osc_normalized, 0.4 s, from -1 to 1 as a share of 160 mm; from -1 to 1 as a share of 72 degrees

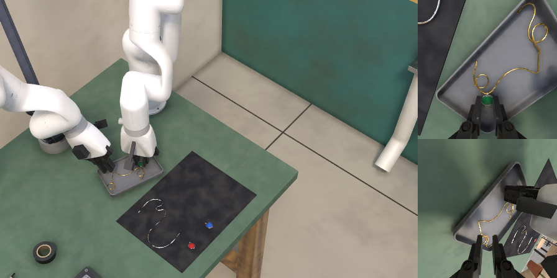R 222 46 914, 45 21 -87, 70 52 49, 16. L 254 154 882, 0 0 -100, -82 -57 0, 19. Camera 1292 -477 2478, -47 41 -78, 66 75 0

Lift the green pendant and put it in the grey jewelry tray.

[0.000, 0.000, 0.000, 0.000, 0.000, 0.000, 0.64, 0.000, 0.000, 0.000, 0.000, 0.000, 0.000, 0.71]
